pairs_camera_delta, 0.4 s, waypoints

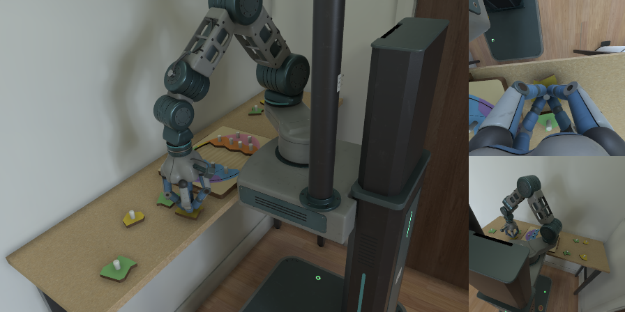R -117 123 1012, 7 85 52, -100 9 -1, 9, tips 0 -14 157, 13 0 158, 0 14 158, -15 0 157. Base. Camera 1454, -8 -85 -52

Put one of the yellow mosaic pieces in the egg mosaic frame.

position x=+1 y=-24 z=-10 rotation rx=-0.2 ry=-1.7 rz=-1.0 grip=-9 thumb thumb_x=+0 thumb_y=+9 thumb_z=-5 index index_x=-12 index_y=+0 index_z=-7 middle middle_x=+0 middle_y=-12 middle_z=-8 ring ring_x=+11 ring_y=+0 ring_z=-6 | base forward=+0 left=+0 turn_left=+0.0
